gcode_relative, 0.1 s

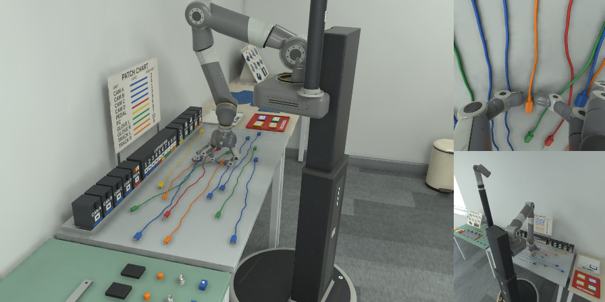R 369 16 5, 12 -8 -99, 97 24 10, 15, tips 0 -21 158, 30 122 159, 0 18 160, -30 122 159. Base. Camera -506 1522 820, 45 -80 -40, -87 -50 1

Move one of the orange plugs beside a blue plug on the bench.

G91 G1 X0.0 Y0.0 Z0.0 A0.0 B0.0 C0.0 S6.2
M100 (thumb) 0.0 1.0 0.0
M100 (middle) 0.0 -1.0 0.0
